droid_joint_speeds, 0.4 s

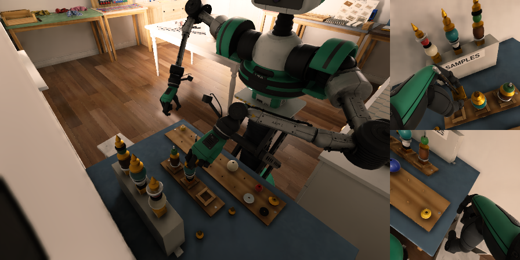R joints 31 111 -70 133 54 -10 46, 313 -331 75, -4 21 -98, 99 16 -1, 26, tips 16 18 106, 16 76 108, 7 43 74, -10 40 66, -21 39 60. L joints 78 46 -80 116 47 -70 83, 504 58 189, 1 -28 -96, -100 -8 1, 24, tips 15 -24 124, 25 -62 125, 6 -63 125, -10 -43 56, -22 -42 51. Torso joints 294. Base. Camera 797 381 702, -50 -56 -66, -75 66 1

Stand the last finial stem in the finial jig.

[0.00, 0.00, 0.00, 0.00, 0.00, 0.00, 0.00, 0.73, 0.000, 0.000, 0.000, 0.000, 0.000, 0.000, 0.000, 0.000, 0.000, 0.000, 0.000, 0.000, 0.000, 0.000, 0.000, -0.35, 0.27, -0.18, -0.15, -0.26, 0.64, -0.23, 0.91, 0.003, -0.002, -0.002, 0.000, 0.000, 0.000, 0.000, 0.000, 0.000, 0.000, 0.000, 0.000, 0.000, 0.000, 0.000, 0.001, 0.000, 0.000, 0.000]
